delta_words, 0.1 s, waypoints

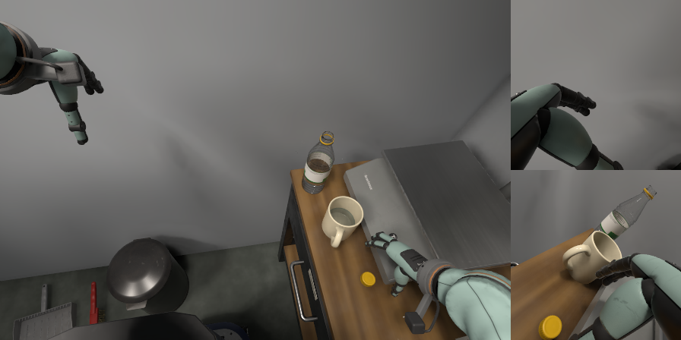R 255 580 158, -6 100 3, -26 -5 96, 81, tips 13 -10 103, 18 89 104, 3 90 105. L -236 276 291, 0 100 0, 14 0 -99, 81, tips 13 10 103, 18 -89 104, 3 -90 105. Camera 681, 0 83 56, 100 0 0

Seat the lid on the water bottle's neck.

R down 28 near 2 tipnear 2 ccw 1 tipright 4t500500500m500500500 L down 1
